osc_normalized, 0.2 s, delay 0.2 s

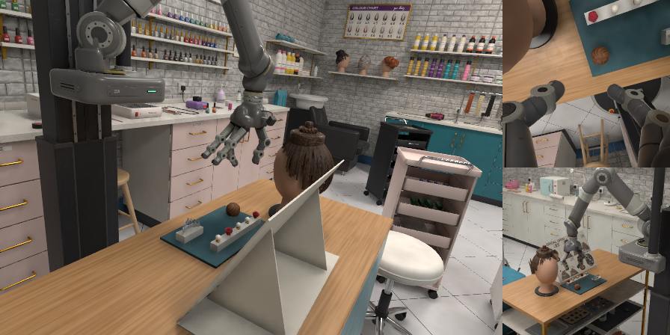R 483 187 188, -1 0 -100, -36 -93 0, 57, tips 0 -41 176, 30 125 157, 0 39 178, -30 125 157. Base. Camera 963 -597 454, -48 82 -30, 84 53 11

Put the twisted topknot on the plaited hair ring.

[-0.005, -0.072, -0.240, 0.003, -0.002, 0.007, 0.26, 0.000, 0.000, 0.000, 0.000, 0.000, 0.000, 0.000, 0.000, 0.000, 0.000, 0.000, 0.000, 0.000, 0.000, 0.000]
